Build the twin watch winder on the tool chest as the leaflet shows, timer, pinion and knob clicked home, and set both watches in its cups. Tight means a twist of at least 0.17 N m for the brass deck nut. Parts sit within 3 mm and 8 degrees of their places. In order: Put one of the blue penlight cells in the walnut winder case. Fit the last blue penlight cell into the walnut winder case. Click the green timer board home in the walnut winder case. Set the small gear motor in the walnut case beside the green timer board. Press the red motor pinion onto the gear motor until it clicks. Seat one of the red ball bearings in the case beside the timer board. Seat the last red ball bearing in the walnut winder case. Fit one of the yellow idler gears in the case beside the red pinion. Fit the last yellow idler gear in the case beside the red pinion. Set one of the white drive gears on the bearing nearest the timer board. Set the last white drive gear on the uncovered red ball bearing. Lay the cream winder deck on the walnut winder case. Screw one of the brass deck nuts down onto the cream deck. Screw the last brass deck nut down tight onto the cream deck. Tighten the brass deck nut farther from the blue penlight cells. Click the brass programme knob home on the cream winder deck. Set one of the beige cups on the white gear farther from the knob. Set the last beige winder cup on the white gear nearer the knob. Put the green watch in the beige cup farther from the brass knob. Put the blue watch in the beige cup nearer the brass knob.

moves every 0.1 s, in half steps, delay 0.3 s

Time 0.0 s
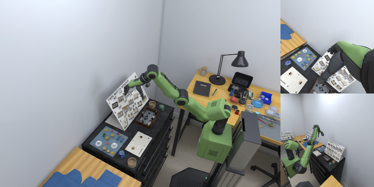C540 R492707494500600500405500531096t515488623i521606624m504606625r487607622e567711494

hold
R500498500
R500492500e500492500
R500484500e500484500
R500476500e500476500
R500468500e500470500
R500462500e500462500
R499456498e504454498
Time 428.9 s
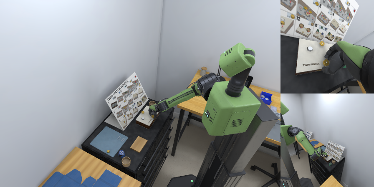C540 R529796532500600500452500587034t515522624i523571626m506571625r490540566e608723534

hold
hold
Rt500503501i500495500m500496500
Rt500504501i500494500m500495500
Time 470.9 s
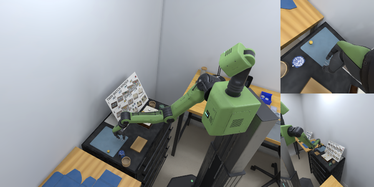C540 R467793473527596492409529531014t515526624i515568626m506543574r490540566e548736479

R455504461502474521500
R456510463503476523500
R458518464503478523500
R468526472502484519500
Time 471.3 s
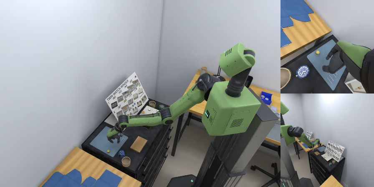C540 R458793465517598496403518514014t515526624i515568626m506543574r490540566e546735475

R479530483501490513500
R490520491501494506500
R497506497
hold
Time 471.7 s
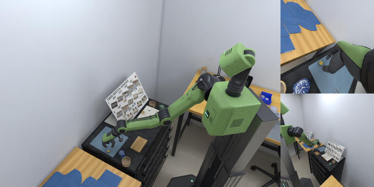C540 R448797458502600500400502498014t515526624i515568626m506543574r490540566e541731470

hold
R498516501
R496534502
R498538501
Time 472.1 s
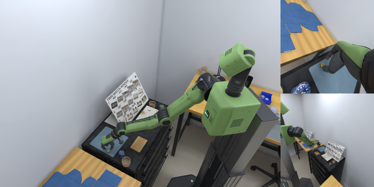C540 R447799457500600500400500496014t515526624i515568626m506543574r490540566e541731470

R500530500
R501516502
hold
hold
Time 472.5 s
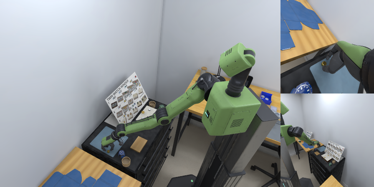C540 R446805458500600500400500496014t515526624i515568626m506543574r490540566e537727469

hold
hold
hold
R499500498
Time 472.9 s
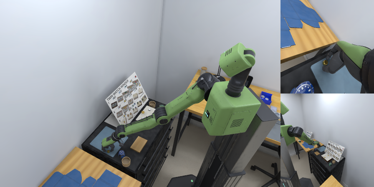C540 R447807458500600500400500496014t515526624i515568626m506543574r490540566e536727469

R499502498
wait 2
R500500500
hold
Rt500504501i501493500
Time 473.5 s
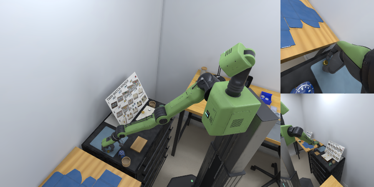C540 R446807458500600500400500496014t515526624i515568626m506543574r490540566e536726469

hold
Rt499504500i500493499
Rt499505500i500493500
Rt500506500i500494500
Rt501504499i501496499
R500500500t501509497i501491496m500500498r500500498
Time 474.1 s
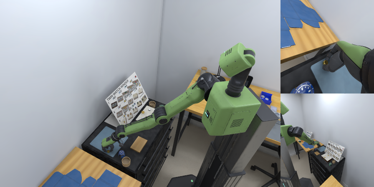C540 R446807458500600500400500496008t515530625i516561626m506543574r490540566e536726469

Rt502515495i503486494m500500497r500500497
hold
Rt501516495i502486495m500500497r500500497
Rm500500497r500500497
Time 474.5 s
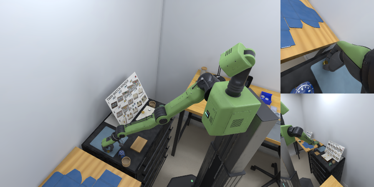C540 R446807458500600500400500496006t515531625i516559626m506543574r490540566e536726469

Rm500500497
Rm500500497r500500497
R500492500
R500476500m500500497r500501497
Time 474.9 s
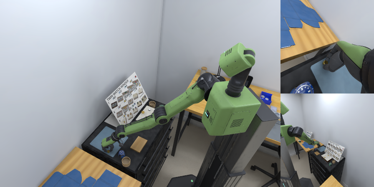C540 R446807458500600500400500496004t515531624i516559625m506544569r490540561e535726469

R500456500
R500436500500502500500m500500497r500501498
R502430499
R502434499
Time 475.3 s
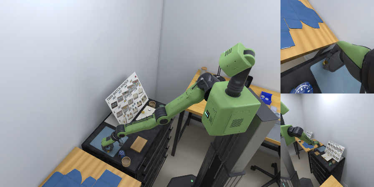C540 R446805458500600500400500496004t515532624i516559625m506544567r490541558e537728469

R502454499m500501498r500501499
R499478498
hold
hold
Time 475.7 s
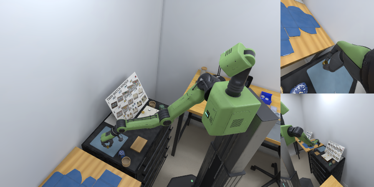C540 R446791458500600500400500497005t515532624i516559625m506544564r490542557e543732471

B500500495
R500500500 B500500481
R501500502 B500500462
R502500505 B500500450
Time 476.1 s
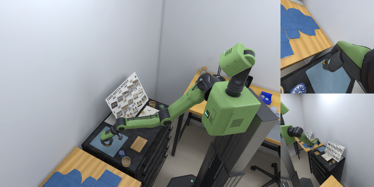C540 R446788458500600500400500497005t515532624i516559625m506545562r490542556e543732471

B500500449
R501500502 B500500459
B500500476
R497498495500500500500
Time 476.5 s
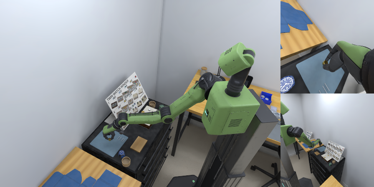C540 R450788478500600501400500508005t515532624i516559625m506545562r490542556e548733481

R498500494
R499500498
hold
hold
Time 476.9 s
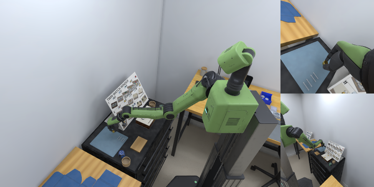C540 R453788488500600500401500515005t515532624i516559625m506545562r490542556e550732484

hold
hold
R515500512499506498500
R535500527496514498500
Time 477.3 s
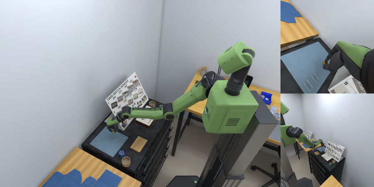C540 R453788488500600500401500514005t515532624i516559625m506545562r490542556e550732484

R555500543493524497500
R566500553493530497500
R572502558494532499500
R573502560496532501500
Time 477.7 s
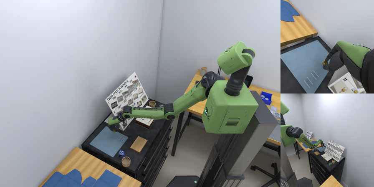C540 R456788490501600499402501519005t515532624i516559625m506545562r490542556e553735486

R576500561496532501500
R578500561496532501500
R581500562498532501500
R582500563498532501500
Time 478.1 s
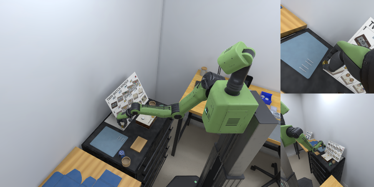C540 R471789502501600494409503540005t515532624i516559625m506545562r490542556e567741494

R582500563500532500500
R581500562500530500500
R582500559503528501500
R582500559503528501500
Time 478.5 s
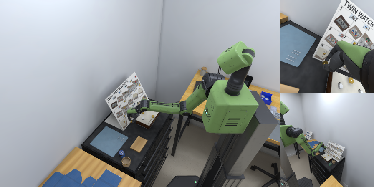C540 R488788515498600492421503561005t515532624i516559625m506545562r490542556e584744505

R583500561504528499500
R581500562506528498500
R581500562506528498500
R582500559506526498500
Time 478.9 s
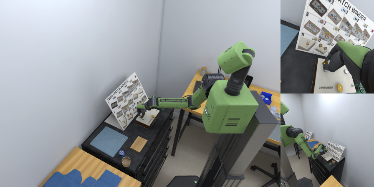C540 R508789529495600494438501579005t515532624i516559625m506545562r490542556e602739520

R582500559508526497500
R578502557508524497500
R559510543506516498500
R539518530503508498500
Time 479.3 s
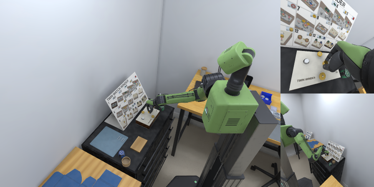C540 R526789542495600500455498589005t515532624i516559625m506545562r490542556e614729531

R517514515
R505506504
hold
hold
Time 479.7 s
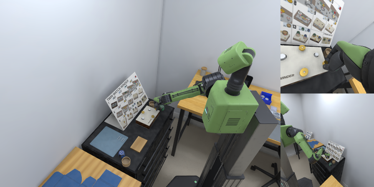C540 R537791551496600504464495593005t515532624i516559625m506545562r490542556e619724536

hold
hold
R501506497500500500500
R501510497499498498500
R502512499
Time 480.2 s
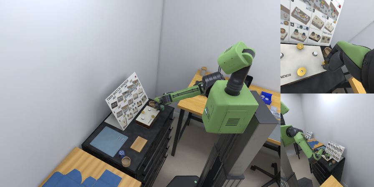C540 R537792551497600504464495593005t515532624i516559625m506545562r490542556e619724536

R500510500498498501500t502516495r500501500
hold
hold
hold
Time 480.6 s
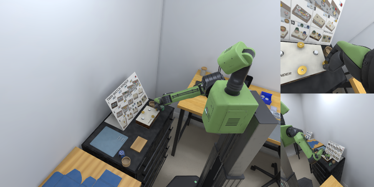C540 R537794551497600502463497593005t515532624i516559625m506545562r490543556e619725535

R500506500
R500510500499498498500
hold
hold
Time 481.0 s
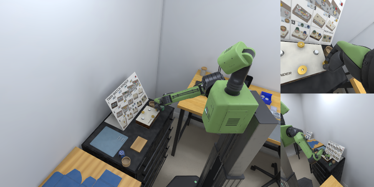C540 R537794551497600502463497593005t515532624i516559625m506545562r490543556e620725535

hold
Rt503523492i504478491m500500501
Rt504531487i505471486
Ri506471486
Rt505531486
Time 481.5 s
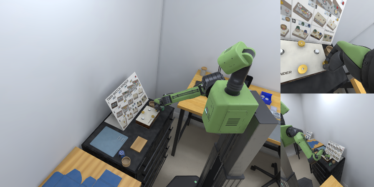C540 R537795551497600502462497592005t515532624i516559625m506545562r490543556e619726534

Ri505471485m500500499
hold
hold
hold
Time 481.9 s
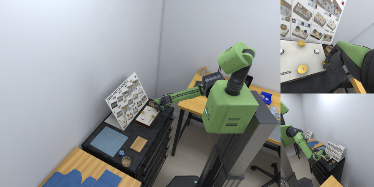C540 R537795551497600502462497592004t515532624i516558625m506545563r490543556e619726534

hold
hold
hold
R500506500
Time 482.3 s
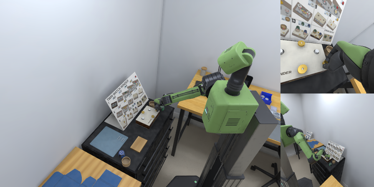C540 R538795551497600502462497593004t516533624i516558625m506545562r490543556e619726534

R501512502500498500500
hold
Rt503530487
R499510503499500498500
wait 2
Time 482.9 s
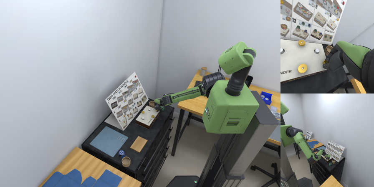C540 R538796550497600502461497592003t516533624i516559625m506545562r490543556e620726534

R501514504
R501516504
R501516504
hold
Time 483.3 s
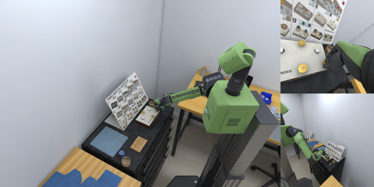C540 R538796550497600502461497592003t516533624i516559625m506545562r490543556e619726534

hold
hold
R499504503
R500498500
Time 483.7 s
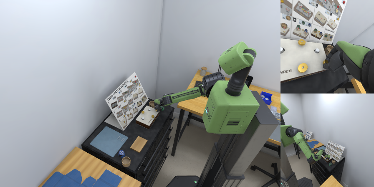C540 R538797550497600501461498592004t516533624i516559625m506545562r490543556e619726534

hold
hold
R500502500
hold
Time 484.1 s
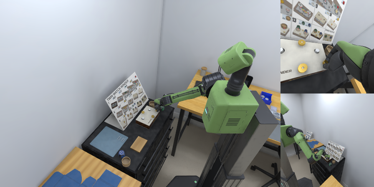C540 R538796550498600502461498592003t516533624i516559625m506545562r490543556e620726534

Rt502523491i504477490
Rt500508498i501492498
Rt500499500i499501500
Rt500498500i498502500
Rt500497500i499503500
Rt500496500i499504500
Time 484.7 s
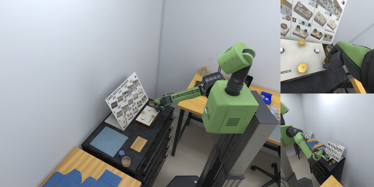C540 R538796550498600502461498592005t516532624i517560626m506545562r490543556e620726534

Rt500495500i499506499m500499505r500498504
Rt500497500m500499504r500497506
R499498498i500503500m500499508r500497507
Rm500500504r500499506
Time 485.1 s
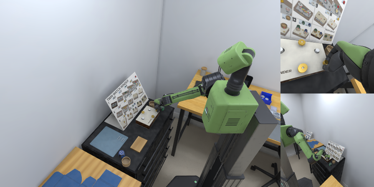C540 R538796551498600501461498592011t515528624i515564626m506545562r490543556e620726534

Rr500500504
Ri500499500m500500502
R500498500500502500500r500500501
R500488500501506502500m500500502r500500501
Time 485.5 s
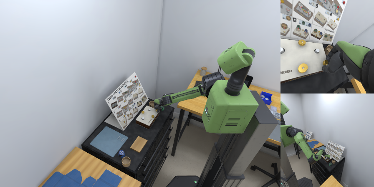C540 R538796550498600501461498592015t515526624i515568626m507544570r490540565e620726534

R500476500503510501500m500500502
R500470500503512501500m500500502
R499470498503512501500m500500502
R502482499503508501500
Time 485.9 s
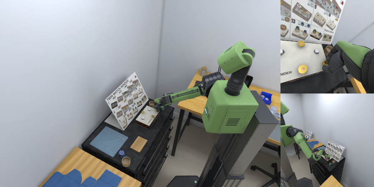C540 R538794550497600502464497593014t515526624i515568626m507543571r490540566e619726534

R500492500
hold
hold
hold
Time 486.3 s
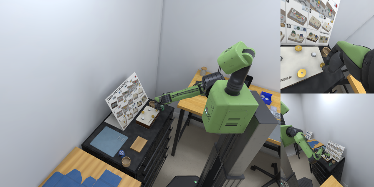C540 R538790550497600504471495595014t515526624i515568626m507543573r490540566e619725536

Rt500496501i500505501m499500505
Rt499485502i501516502m499505522
Rt500472501i504529501m498527544
Rt500467498i508530498m497549545
Rt500476497i506520497m499551528
Rt500487497i505510497m503535509
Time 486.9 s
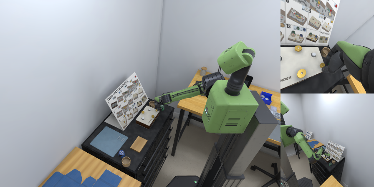C540 R538789550497600504471495595029t515517626i515578627m506544588r490540566e618725536

Rm503520500
hold
hold
B500500503
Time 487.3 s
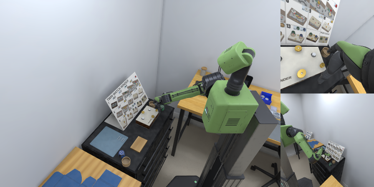C540 R538789550497600504471495595096t515488623i523603625m506601626r490540566e618725536

B500500515
B500500534
R498500497 B500500550
R495500496 B500500555
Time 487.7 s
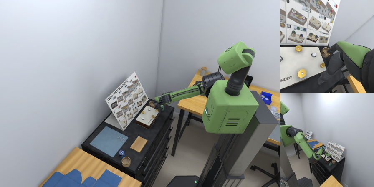C540 R537789550497600504470495595096t515488623i523602625m506606625r490540566e618725536

B500500551
B500500539
R503500501 B500500520
hold
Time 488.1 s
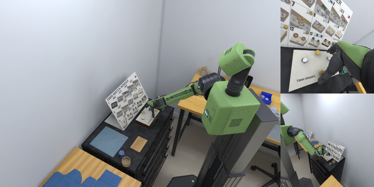C540 R521789537496600504457495590096t515488623i523602625m506606625r490540566e605725534

R503500503
hold
hold
hold
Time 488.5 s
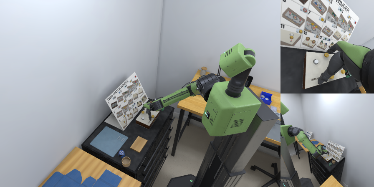C540 R516789531496600504452495588096t515488623i523602625m506606625r490540566e598725533

hold
hold
R493500481497492499500t500509502i500498500m500496500
R484502459497484497500t500517502i500490500m500488500
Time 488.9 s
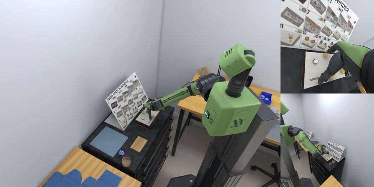C540 R516789532496600504452495588096t515488623i523602625m506606625r490540566e598725533

R476502439494476496500t500515501m500488500
R470504426493470494500t500506500m500488500
R467506418491468495500t500502499m500495500
R468506416492468497500t500501500i500501500m500499500
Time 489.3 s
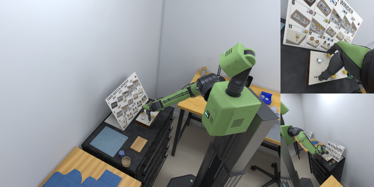C540 R514790526498600501445498584082t515499625i523594627m506598625r490540566e598727531

R469504418493468499500t500508500i500497500m500498500r500500499
R469504418493466499500t500501500i500497500r499500500
R468506416493466499500t500505500i500498500m500497500r500500499
R468506414496466500500t500497500i500499500m500499500r500500501
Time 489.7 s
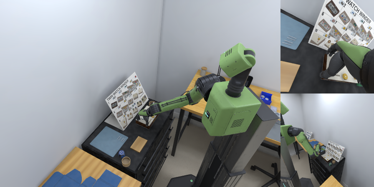C540 R507791509501600496427504569073t515504624i523592626m506591625r490540566e596735521

R468506414496466500500t500497500
R468504414496468501500m500501500
R468504416496468501500
R470504415498466501500
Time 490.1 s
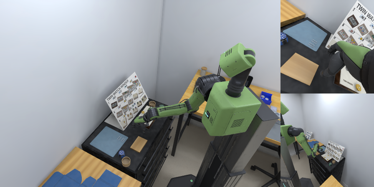C540 R499792489504600493411507545068t515506625i523589626m506589625r490540566e591744504

R470506415499466503500
R470504415500466504500
R471504417501466504500
R472504419501468504500
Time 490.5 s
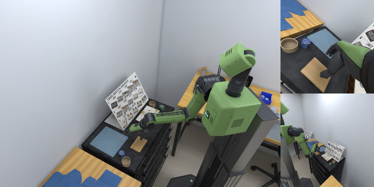C540 R493792473505600493403507525070t515504625i523589626m506589625r490540566e587748493

R472504419503468503500
R472502419504466505500
R473504422504468505500
R477508425504470505500
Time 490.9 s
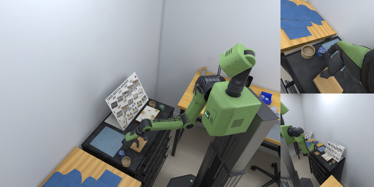C540 R487794456504600495400504501070t515504625i523589626m506590625r490540566e581749479

R481514441504476505500
R488520460502484506500
R494514481501492504500
R499504492
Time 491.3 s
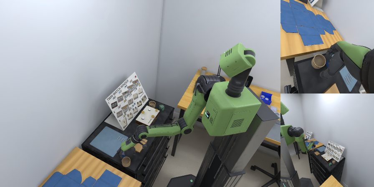C540 R481795440501600499403501477070t515504625i523589626m506590625r490540566e575748467

R499500498500500500500
hold
R500502500
R500516500
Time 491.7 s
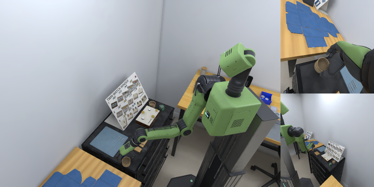C540 R480797437500600500404500472070t515504625i523589626m506590625r490540566e574748464

R498532501
R498534501
R498528501
R500516500
R500506500
